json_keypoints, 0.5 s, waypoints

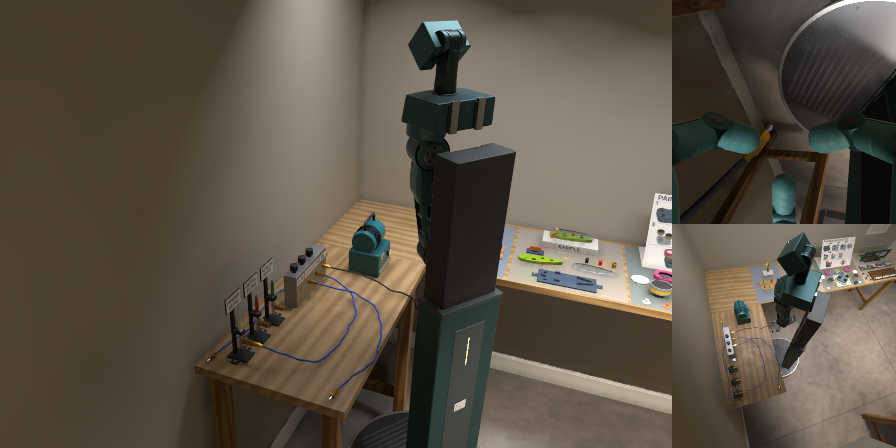R 133 -149 702, 24 31 -92, -96 17 -20, 40, tips 0 -28 136, 25 14 137, -24 14 136. Base. Camera -1116 1014 1930, 78 -46 -43, -50 -86 1
{"arm": {"points": [103.9, -186.0, 812.4, 162.1, -153.8, 708.0, 104.1, -143.4, 696.2], "thumb": [0.0, -28.3, 136.3], "index": [24.6, 14.2, 136.6], "middle": [-24.5, 14.1, 136.2]}, "base": [0.0, 0.0, 0.000]}

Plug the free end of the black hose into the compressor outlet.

{"arm": {"points": [111.4, -173.5, 810.4, 160.1, -145.7, 701.6, 113.6, -137.8, 693.4], "thumb": [0.0, -22.2, 133.3], "index": [16.0, 9.1, 131.6], "middle": [-16.4, 9.1, 131.7]}}
